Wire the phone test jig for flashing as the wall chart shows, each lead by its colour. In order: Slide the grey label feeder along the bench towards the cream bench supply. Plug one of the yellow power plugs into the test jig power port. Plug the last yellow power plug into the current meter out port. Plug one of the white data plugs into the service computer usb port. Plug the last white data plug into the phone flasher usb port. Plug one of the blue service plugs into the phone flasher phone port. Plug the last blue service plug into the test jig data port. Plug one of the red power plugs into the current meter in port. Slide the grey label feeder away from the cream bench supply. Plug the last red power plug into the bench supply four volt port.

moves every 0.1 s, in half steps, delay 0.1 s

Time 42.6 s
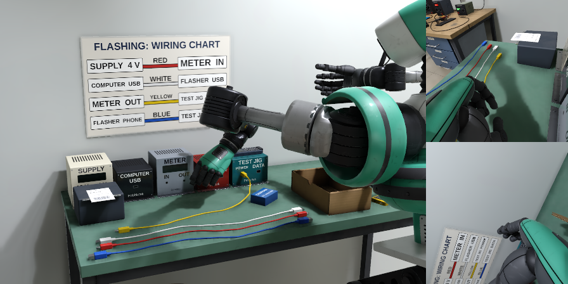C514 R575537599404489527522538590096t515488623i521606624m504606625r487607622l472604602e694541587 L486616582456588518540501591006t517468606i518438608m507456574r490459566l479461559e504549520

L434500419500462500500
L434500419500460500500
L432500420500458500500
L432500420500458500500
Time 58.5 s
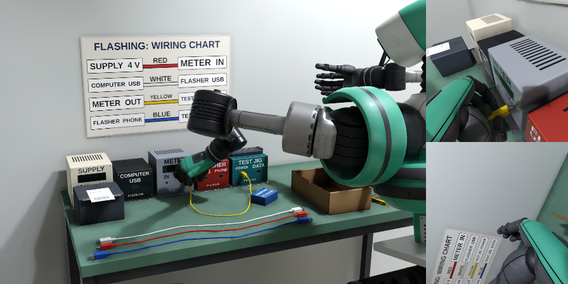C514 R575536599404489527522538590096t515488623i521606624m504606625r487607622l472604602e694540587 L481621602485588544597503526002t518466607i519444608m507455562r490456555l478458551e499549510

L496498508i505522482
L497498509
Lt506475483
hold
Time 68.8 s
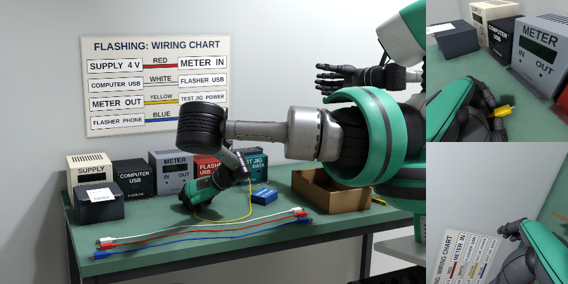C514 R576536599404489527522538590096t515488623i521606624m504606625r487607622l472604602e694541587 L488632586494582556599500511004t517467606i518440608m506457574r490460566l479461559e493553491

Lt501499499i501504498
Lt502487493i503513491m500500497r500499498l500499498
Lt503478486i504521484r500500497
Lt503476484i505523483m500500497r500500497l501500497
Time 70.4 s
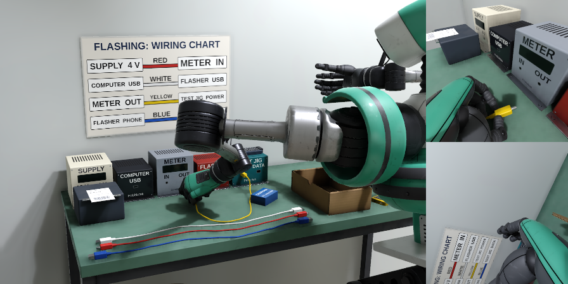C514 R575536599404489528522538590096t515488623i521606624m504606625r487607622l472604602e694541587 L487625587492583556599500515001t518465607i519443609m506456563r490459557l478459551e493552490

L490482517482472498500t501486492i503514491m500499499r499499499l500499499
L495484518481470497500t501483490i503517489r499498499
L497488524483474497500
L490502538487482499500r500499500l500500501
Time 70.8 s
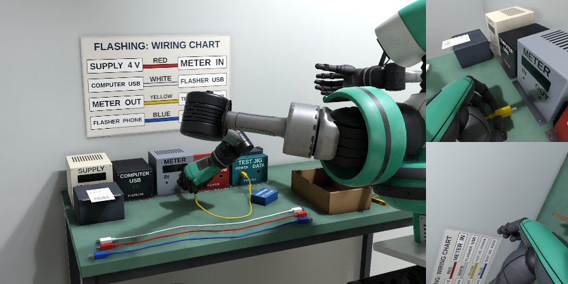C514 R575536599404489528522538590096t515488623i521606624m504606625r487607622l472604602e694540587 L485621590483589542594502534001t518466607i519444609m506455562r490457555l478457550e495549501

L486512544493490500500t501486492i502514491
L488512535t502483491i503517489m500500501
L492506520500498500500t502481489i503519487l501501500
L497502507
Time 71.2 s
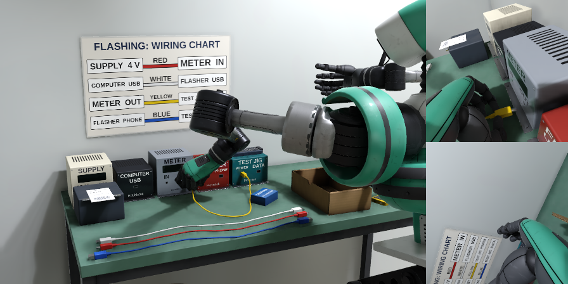C514 R575536599404489528522538590096t515488623i521606624m504606625r487607622l472604602e694540587 L482624598481591536591503540001t517466607i518444609m506455562r490457555l478457551e500550513

Lt502485492i503515491
Li503514491
L500500500
L497500502
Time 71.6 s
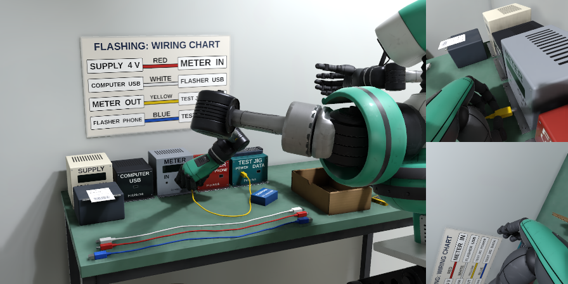C514 R575536599404489527522538590096t515488623i521606624m504606625r487607622l472604602e694540587 L482624598481591536591503541001t517466607i518444610m506455563r490457555l478458550e500550514

L490498507500498500500
L488498511500496500500
L492498510
L496498508
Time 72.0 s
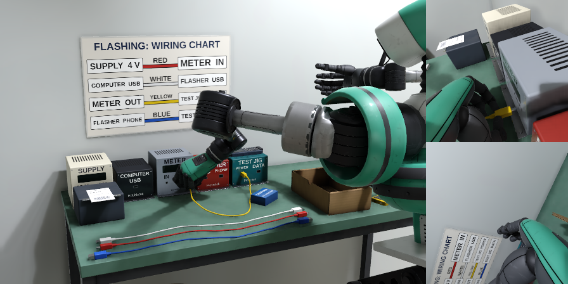C514 R575536599404489528522538590096t515488623i521606624m504606625r487607622l472604602e694540587 L480624600480591536591503542002t517466607i518444610m506455563r490457555l478458550e501550515

L496496508
L497496507
L499498506t503483491i504517489
Lt504481489i505519487
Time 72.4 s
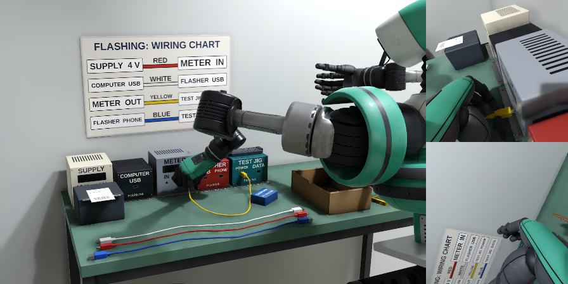C514 R575536599404489527522538590096t515488623i521606624m504606625r487607622l472604602e694540587 L479623601480591536590503542001t517466607i518444610m506455563r490457555l478458550e502551516

Lt504478486i505521484
Lt505476484i506523482
Lt505474482i506524480
Lt505473481i506525479
hold
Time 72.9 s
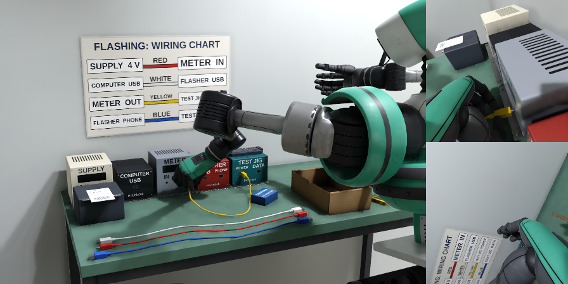C514 R575536599404489527522538590096t515488623i521606624m504606625r487607622l472604602e694540587 L479623601480591536590503542001t516465607i518444610m506455563r490457555l478458550e502551516

hold
L500500510500496500500
L500500517500490500500
L499500523501488502500
L498500526501490502500
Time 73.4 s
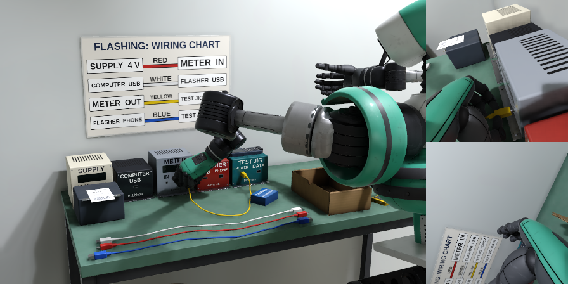C514 R575536599404489527522538590096t515488623i521606624m504606625r487607622l472604602e694540587 L479624602479591535589503546001t516465607i518443610m506455563r490457555l478458550e503551518

L497498524
hold
L499498516502500499500
hold
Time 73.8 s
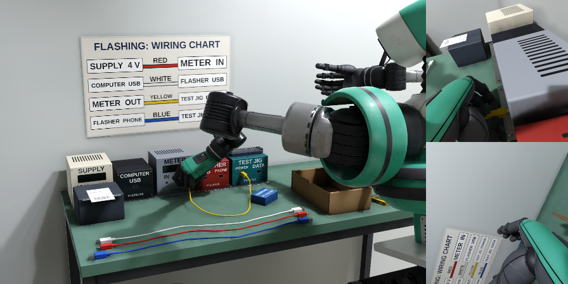C514 R575536598404489527522538590096t515488623i521606624m504606625r487607622l472604602e694540587 L479624603477591534587504550000t512464606i518442610m506455563r490457555l478458550e505552522

hold
L503496515
L504498517
L503500518
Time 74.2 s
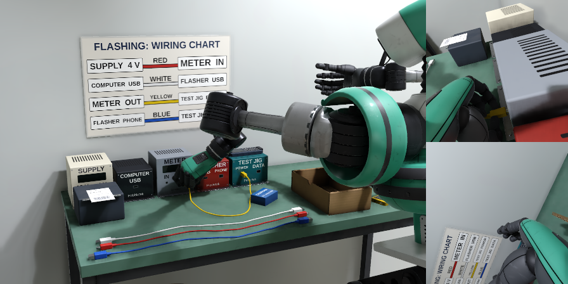C514 R575536599404489527522538590096t515488623i521606624m504606625r487607622l472604602e694540587 L479624604477591534586503551000t512463606i518442610m506455563r490457555l478458550e505552522

L497502517
L493500515
L490494514
L494490516
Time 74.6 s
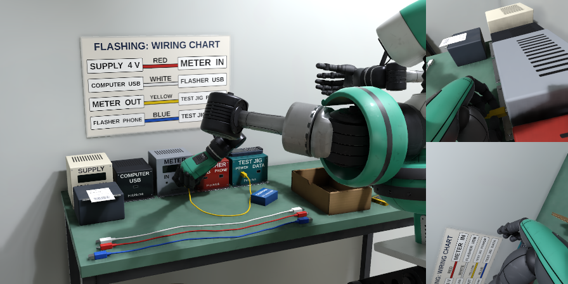C514 R576536598404489528522538590096t515488623i521606624m504606625r487607622l472604602e694540587 L479624604477591534586503550000t512463606i518442610m506455563r490457555l478458550e506553522

L500488517
L501492516
L500498514
hold
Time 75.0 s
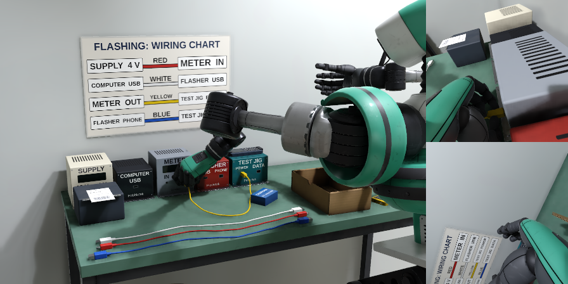C514 R575536599404489527522538590096t515488623i521606624m504606625r487607622l472604602e694540587 L479624605477591534586503550000t512463605i518442611m506455563r490457555l478458550e506552522

Lt509476483i506527477
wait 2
L503498515
L504500517
L501502516
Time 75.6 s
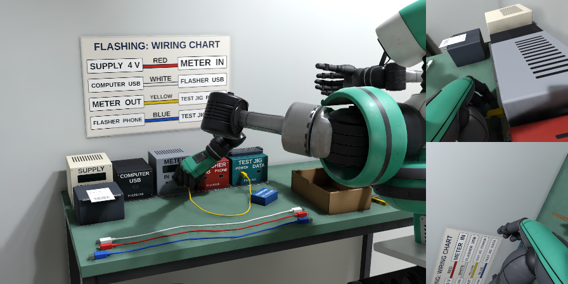C514 R575536599404489527522538590096t515488623i521606624m504606625r487607622l472604602e694541587 L479624605477591534586503551000t512463605i518442611m506455563r490457555l478458550e506552522

L496504515
L493500515
L490496514
L495490513
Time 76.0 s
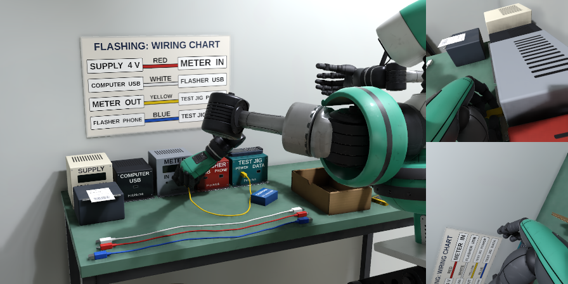C514 R576536599404489528522538590096t515488623i521606624m504606625r487607622l472604602e694541587 L479624605477591534586503550000t511462605i518442610m506455563r490457555l478458550e506553523

L499488516
L500492514
L500494514
hold
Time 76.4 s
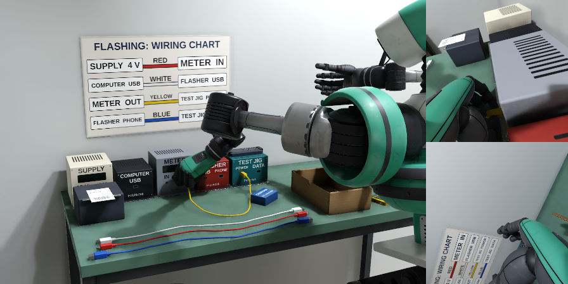C514 R575536599404489527522538590096t515488623i521606624m504606625r487607622l472604602e694541587 L479624605477591534586503550000t511462605i518442610m506455563r490457555l478458550e506553523

hold
L502494506e501490502
L507494495
L510496483
L513496476
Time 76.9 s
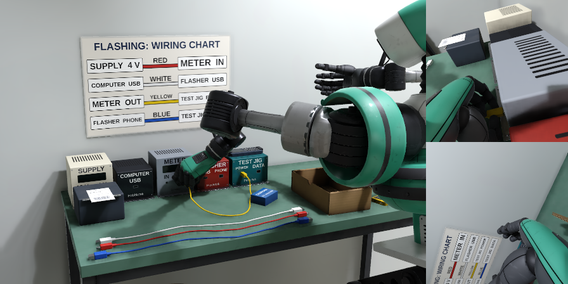C514 R575536599404489528522538590096t515488623i521606624m504606625r487607622l472604602e694541587 L479624605477591534586503550000t512462605i518442610m506455563r490457555l478458550e506551522

L511494480
Lt507478485i506525481
Lt506482489i504522485m500500499l500499500
Lt505486492i503518489m500500498r500499499l500499499
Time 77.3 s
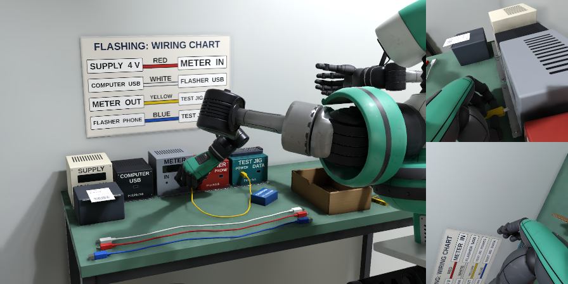C514 R575536599404489528522538590096t515488623i521606624m504606625r487607622l472604602e694541587 L481623601477591534587503550000t514463605i519443609m506455563r490457555l478458550e504550519

Lt505488494i503515492m500500499
hold
Lt504488493m500500501r500500501l500501501
hold
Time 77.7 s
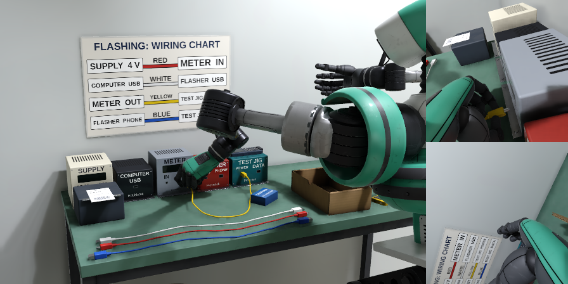C514 R575536599404489528522538590096t515488623i521606624m504606625r487607622l472604602e694541587 L481624601477591534587503550000t514464606i518443610m506455561r490456555l478457549e504550519

hold
L503496491
L506496481500502500500
L510498466502510499500
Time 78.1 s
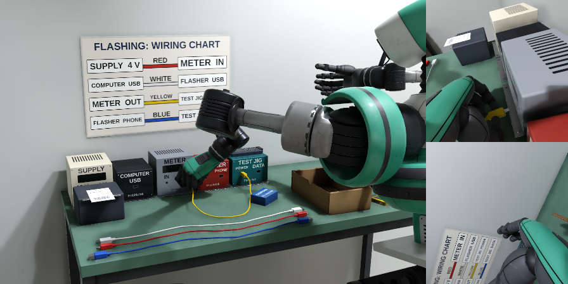C514 R575536599404489527522538590096t515488623i521606624m504606625r487607622l472604602e694541587 L481623600477591534587503550000t514465606i518444609m506455562r490456556l478458551e503550519

L515504451502520496500
L518520446502520496500t504485492i503514491r500501500l501500500
L518536449500516497500t504483490i504517489m500500501
L514536464t504480488i504519487
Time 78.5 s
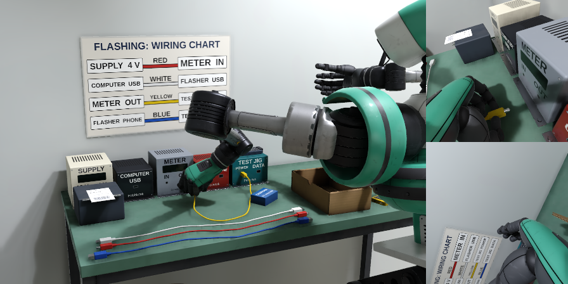C514 R575536599404489527521538590096t515488623i521606624m504606625r487607622l472604602e694541587 L485626590484591538592501539000t514464606i518444609m506455562r490457556l478458551e498549508

L508526477t504484491i503515490m500500499
L505514489t504486493i503513492m500500499
hold
L500500500500502500500m500500501
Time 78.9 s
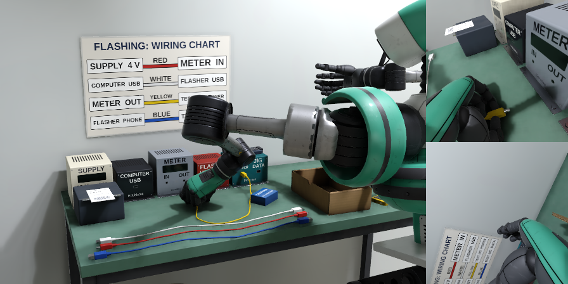C514 R575536599404489528522538590096t515488623i521606624m504606625r487607622l472604602e694541587 L487631585485591538593500537000t513464606i518444609m506455562r490457556l478458551e496551504

Lt504486493
hold
hold
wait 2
L501500502
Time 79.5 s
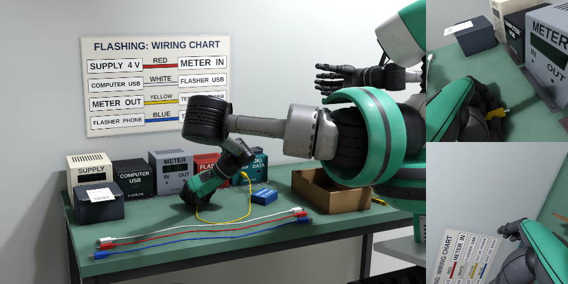C514 R575536599404489528522538590096t515488623i521606624m504606625r487607622l472604602e694541587 L487631585485591538593500536000t513464606i518444609m506455563r490457556l478458551e496551503

hold
hold
hold
Lt501493496i501507496
Lt500501500i500501500
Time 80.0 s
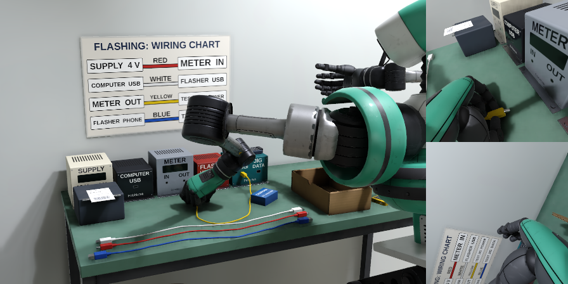C514 R575536599404489527522538590096t515488623i521606624m504606625r487607622l472604602e694541587 L487631586485591538593500536000t513464606i518444609m506455563r490457556l478458551e496551504

Li500499500
Lt501502500i500499499
Lt501502500i500498499
Lt500503500i500498499
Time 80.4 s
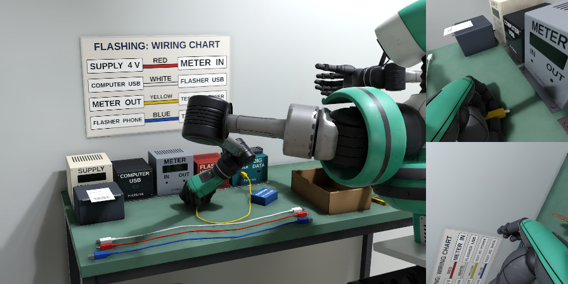C514 R575536599404489528522538590096t515488623i521606624m504606625r487607622l472604602e694541587 L487631586485591538593500536003t513466606i518442610m506455563r490457556l478458551e496551504

Lt501508502i499491499m500501504r500501504l500501503
Lt502507501i499493499m500502507
Lt503503500m500502507r500502507l501502506
Lt503498499i500500499m500501507l500501503
